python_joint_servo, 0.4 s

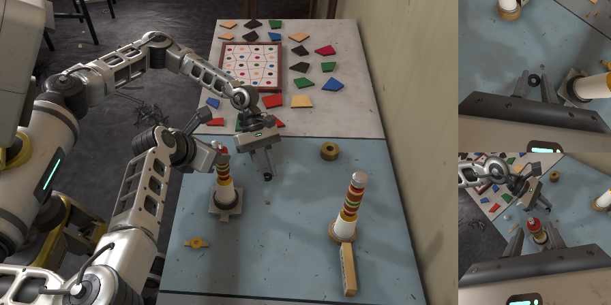R joints 107 13 -92 109 -107 53 50, 405 144 211, 38 59 -71, 84 -54 0, 45. L joints 76 63 -88 93 -65 45 -48, 518 222 51, 32 -63 -71, -89 -46 0, 25. Torso joints 335. Base. Camera 535 -427 848, -12 66 -74, 99 11 -5
right.servo_j([1.868, 0.222, -1.614, 1.900, -1.865, 0.921, 0.878])
right.gripper.move(0.045)
left.servo_j([1.319, 1.107, -1.529, 1.632, -1.132, 0.777, -0.845])
left.gripper.move(0.025)
torso.move(0.335)
base.move(0.000, 0.000, 0.000)

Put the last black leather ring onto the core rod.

right.servo_j([1.802, 0.304, -1.716, 2.093, -2.065, 0.985, 1.115])
left.servo_j([1.458, 1.303, -1.467, 1.892, -1.150, 0.910, -0.666])
left.gripper.move(0.000)
torso.move(0.336)
